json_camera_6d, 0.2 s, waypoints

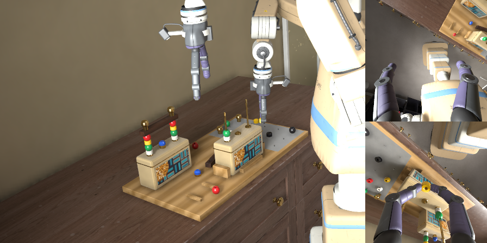R 268 -11 1678, 6 91 40, -8 40 -91, 15, tips 0 -16 145, 0 15 145. L 46 -92 1189, 12 91 39, 19 -40 89, 126, tips 0 75 146, 0 -74 147. Base. Camera 858, -12 -91 -39
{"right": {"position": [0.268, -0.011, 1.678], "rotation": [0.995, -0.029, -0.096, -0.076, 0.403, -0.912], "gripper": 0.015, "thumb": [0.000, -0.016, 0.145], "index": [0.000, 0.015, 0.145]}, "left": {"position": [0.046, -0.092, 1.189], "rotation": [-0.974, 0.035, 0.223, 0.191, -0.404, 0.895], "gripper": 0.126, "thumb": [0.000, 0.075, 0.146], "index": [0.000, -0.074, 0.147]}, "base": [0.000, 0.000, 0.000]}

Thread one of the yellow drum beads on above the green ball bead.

{"right": {"position": [0.231, -0.037, 1.647], "rotation": [0.996, -0.036, -0.080, -0.059, 0.400, -0.914], "gripper": 0.000, "thumb": [0.000, -0.002, 0.139], "index": [0.000, -0.007, 0.136]}, "left": {"position": [0.046, -0.092, 1.189], "rotation": [-0.974, 0.033, 0.223, 0.191, -0.404, 0.895], "gripper": 0.126, "thumb": [0.000, 0.075, 0.146], "index": [0.000, -0.074, 0.147]}, "base": [0.000, 0.000, 0.000]}
